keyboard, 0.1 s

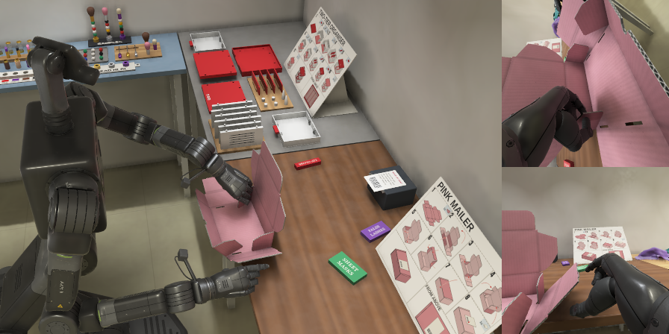R 13 1220 1002, 51 54 67, 82 -53 -20, 52, tips 15 1 125, 15 92 126, 6 44 74, -10 40 65, -22 39 59. L -8 1247 1314, 41 84 35, -63 -2 78, 0, tips 18 -37 107, 19 -51 108, 6 -45 63, -10 -43 56, -22 -42 51. Base. Camera 2088, 1 65 76, 100 -1 0

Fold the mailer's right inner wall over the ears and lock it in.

R> f1 w2 x20 thumb 1 12 0 index 1 -11 0 middle 0 0 -2 ring 0 0 -2 little 0 0 -2
